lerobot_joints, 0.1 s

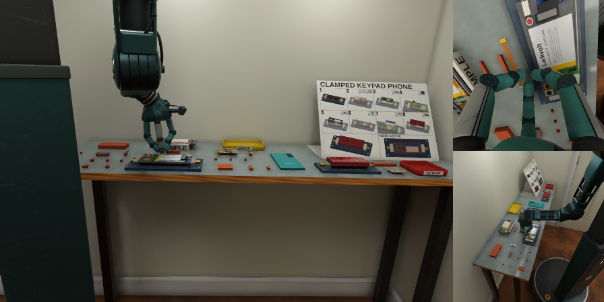R joints -71 2 90 -44 -79 -109, 272 281 43, 9 -6 -99, -100 -4 -9, 11, tips 0 -14 153, 12 7 152, -12 7 152. Torso joints 757. Base. Camera -163 -530 296, 64 72 -28, 75 -66 3
{"j1.pos": -71.2, "j2.pos": 2.0, "j3.pos": 90.0, "j4.pos": -43.7, "j5.pos": -79.4, "j6.pos": -108.9, "grip.pos": 8, "thumb_x.pos": 0.0, "thumb_y.pos": -14.2, "thumb_z.pos": 152.5, "index_x.pos": 12.2, "index_y.pos": 7.0, "index_z.pos": 152.4, "middle_x.pos": -11.8, "middle_y.pos": 6.8, "middle_z.pos": 152.2, "t1.pos": 757.3, "forward.pos": 0.0, "left.pos": 0.0, "turn_left.pos": 0.0}

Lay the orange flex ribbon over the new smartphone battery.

{"j1.pos": -71.4, "j2.pos": 2.3, "j3.pos": 89.1, "j4.pos": -43.8, "j5.pos": -78.0, "j6.pos": -110.0, "grip.pos": 8, "thumb_x.pos": 0.0, "thumb_y.pos": -14.5, "thumb_z.pos": 152.8, "index_x.pos": 12.9, "index_y.pos": 6.9, "index_z.pos": 152.6, "middle_x.pos": -12.0, "middle_y.pos": 6.9, "middle_z.pos": 152.4, "t1.pos": 757.3, "forward.pos": 0.1, "left.pos": 0.0, "turn_left.pos": 0.0}
